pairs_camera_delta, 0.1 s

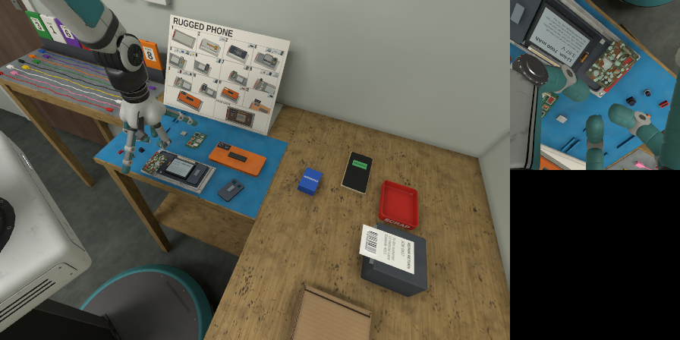R -274 -78 681, -4 61 79, -78 -51 36, 27, tips 0 -22 133, 112 -37 130, 12 17 133, -12 17 133, -112 -36 129. Base. Camera 604, 4 -62 -79

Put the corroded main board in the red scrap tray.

position x=-13 y=+0 z=+12 rotation rx=-1.0 ry=+9.7 rz=+13.4 grip=+3 thumb thumb_x=+0 thumb_y=-1 thumb_z=+0 index index_x=+1 index_y=+0 index_z=-1 middle middle_x=+1 middle_y=+2 middle_z=+0 ring ring_x=-1 ring_y=+2 ring_z=+0 little little_x=+0 little_y=+0 little_z=+0 | base forward=+0 left=+0 turn_left=+0.0
